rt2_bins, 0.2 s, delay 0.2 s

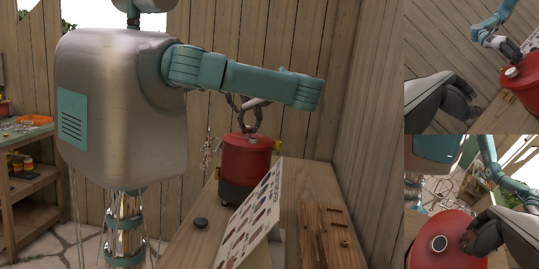R 444 -148 1100, 0 0 -100, -17 99 0, 26, tips 15 26 124, 21 66 125, 4 68 125. L 593 11 1134, 13 -48 -87, -22 84 -50, 21, tips 15 -29 125, 21 -64 125, 4 -65 125. Base. Camera -530 -832 1401, 70 66 -27, 70 -71 6

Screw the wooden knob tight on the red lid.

0 128 129 127 129 128 61 226 128 130 128 127 127 127 128 127 128 128 128 128 128 128 128 199 128 128 128 128 128 128 128 128 128 128 128 128
